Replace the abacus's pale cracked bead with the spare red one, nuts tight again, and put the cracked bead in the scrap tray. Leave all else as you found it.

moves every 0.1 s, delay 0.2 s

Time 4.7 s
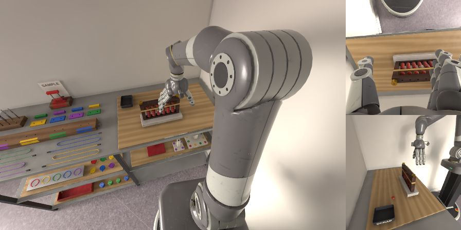C549 R504631384500600500401500485152t500408676i530590678m500590678r470590678e529526296

hold
Ri500503499r500503499
Ri500513494r500513494
Ri500520490r500520490
Ri500528482r500528482
Ri500522485r500522485
Ri500515489r500515489
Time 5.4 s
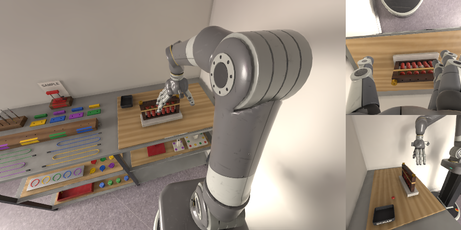C549 R504631384500600500401500485152t500408676i530609669m500590678r470609669e529526296

Ri500507494r500507494
hold
Rt500501500i500501499m500499500r500501499
R495499502500504500500t500509500m500491500
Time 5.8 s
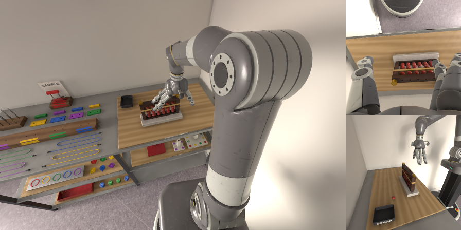C549 R504631384500600500401500485152t500407676i530622660m500590678r470622660e529526296

R487498504500510500500t500512500m500488500
R475497508500519500500t500511500m500489500
R464495511500527500500t500509499m500490499
R456494514500533500500t500508499m500490499
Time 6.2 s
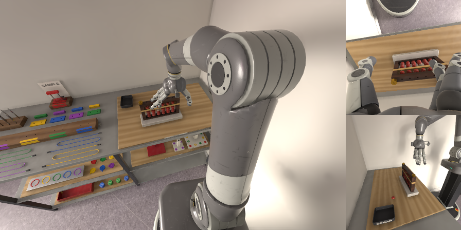C549 R498630387500600500400500501137t500418676i530622659m500578679r470622659e527527298

R452493516500537500500t500507500m500489500
R450493516500538500500t500507500m500488500
R450493516501538501500t500507500m500488500
R450493516501539501500t500508500m500488500
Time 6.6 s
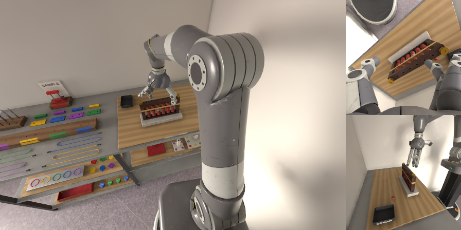C549 R477627393501600499415501553116t500426676i530623659m500566678r470623659e518532308

R450493516501539500500t500508500m500488500
R456497515500534500500t500508500m500488500
R465503511500527501500t500509500m500488500
R478509507501517501500t500509500m500488500
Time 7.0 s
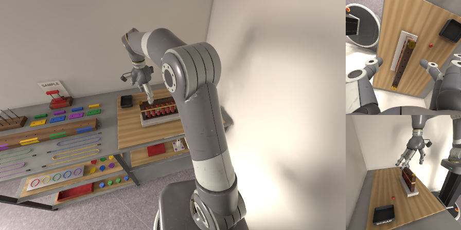C549 R456624400501600499459501591093t500435676i530623659m500551678r470623659e506540317

R491513503501507501500t500510500m500488500
R498511501501502501500t500510500m500488500
Rt500510500m500488500
R500500500t500511500m500495500
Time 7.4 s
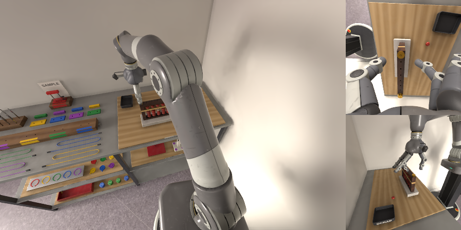C549 R450629402500600500474500597069t500445676i530623659m500537678r470623659e501544319

R500500500t500511500m500495500
Rt500512500m500496500
Rt500512500
Rt500513499
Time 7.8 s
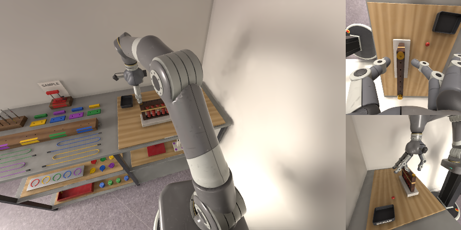C549 R450629402500600500474500597047t500458676i530623659m500529678r470623659e501544319

Rt500504499m500493499
Rt500502499m500499500
R502500500t500503499m500496499
R503500499t500513497i500499501m500486495r500499501 B502500502
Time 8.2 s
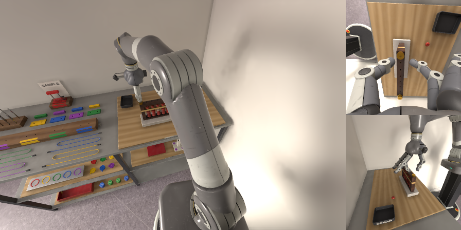C549 R450629402500600500474500597035t500465676i530623659m500525678r470623659e501544319

R503500497500501500500t500503500i500502498m500503500r500502498 B504500505
R504500496t500503500i500502498m500499500r500502498 B506500508
R506500495t500498502m500510503r500503497 B507500510
R508499495500501500500t500499501i500503497 B509500511
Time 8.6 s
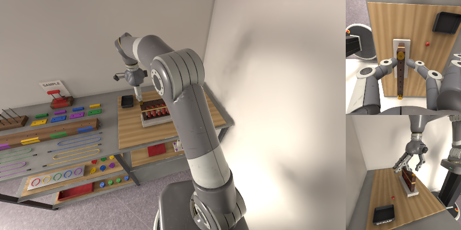C549 R451629401500600500475500597027t500471675i530622659m500522677r470622659e502542318

R511500495500502500500r500504496 B510500513
R513500495500503500500i500504496 B512500515
R515499494499503500500 B513500516
R517499494499503500500 B514500517
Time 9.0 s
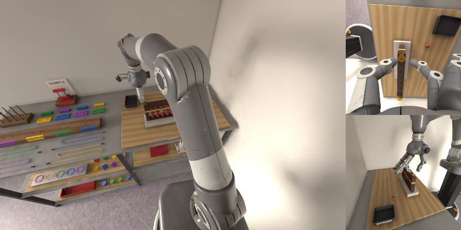C549 R456629399500600501478499597033t500470676i530622660m500527678r470622659e505539315

R519500494500503499500 B514500519
R519500493500503499500 B515500520
R520500493500503500500 B516500520
R522500494500504500500 B516500520
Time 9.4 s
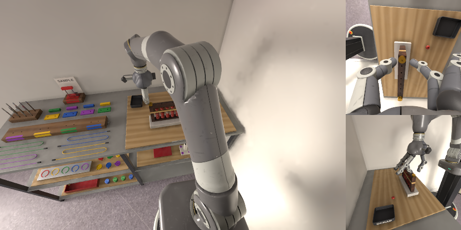C549 R464629396500600500482500598033t500470676i530622660m500527678r470622659e509536312

R522500494500504500500 B516500520
R521500493500503500500 B515500519
R521500493499504500500 B515500519
R522500494499504500500 B514500518
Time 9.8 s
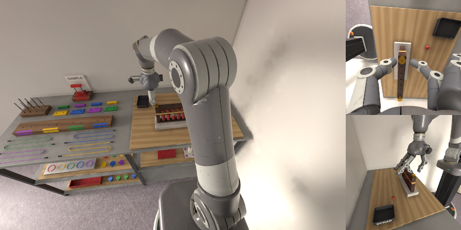C549 R473629393500600501488499599033t500470676i530622660m500527678r470622659e514532307

R520499495500503500500 B513500517
R519499494500503500500 B512500516
R518500495500504499500 B511500514
R516500497500503499500 B510500512
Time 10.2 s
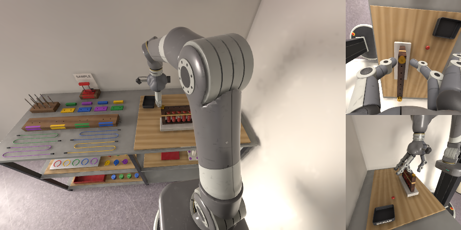C549 R482629390499600500493500600033t500470676i530622660m500527678r470622659e518530303

R514500497500503500500 B508500510
R513500498 B506500508
R511500498500502500500 B505500505
R508499500500502500500 B503500503
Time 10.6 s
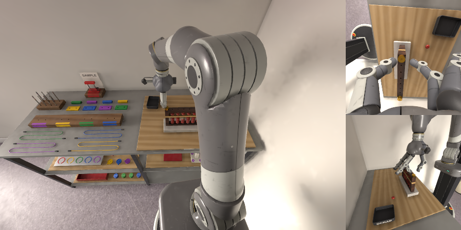C549 R489629389500600500497500600033t500470676i530622660m500527678r470622659e520529300

R506500501
R505500501500501500500
R504499501
hold
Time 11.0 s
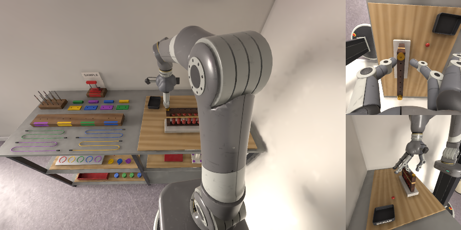C549 R492629390500600501500499600033t500470676i530622660m500527678r470622659e521528300

hold
R500500500500501500500
R500501499500507500500
R500502499500515500500
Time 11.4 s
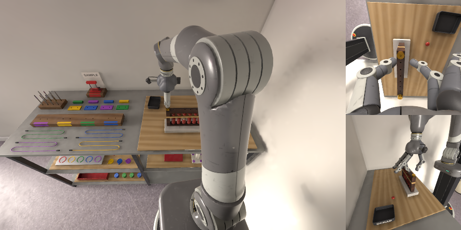C549 R492629390500600500501500600033t500470676i530622660m500527678r470622659e521528300

R501503498500525500500
R501504497500533500500
R501504497500534500500
R501504497500532500500
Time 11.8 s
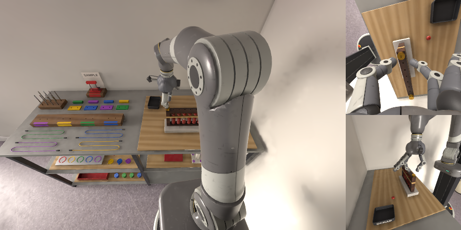C549 R493630389500600500537500593033t500470676i530622660m500527678r470622659e520528299

R500505498500526500500
R500506499500521500500
R500507500500519500500
R501507500500518500500
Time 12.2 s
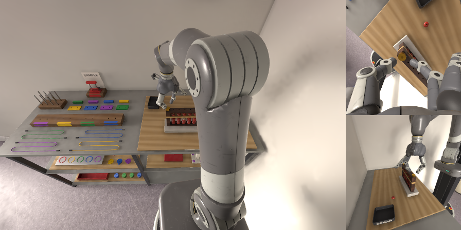C549 R493633388500600500571500570033t500470676i530622660m500527678r470622659e519528299

R501506500500517500500
R500506500500518500500
R500506500500518500500
R500506500500518500500t500504500i500503497m500496500r500503497
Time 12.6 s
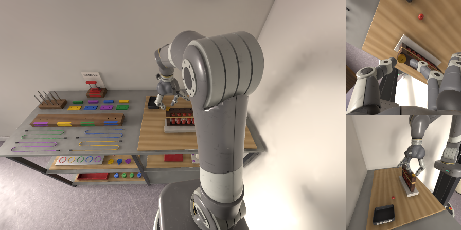C549 R493636388500600500588500547033t500470676i530622660m500527678r470622659e517529300

R500506500500516500500t500505500m500495500
R500505499500514500500m500495500
R501503500500508500500t500501500m500495500r500503497
R501501500t500501499m500498499
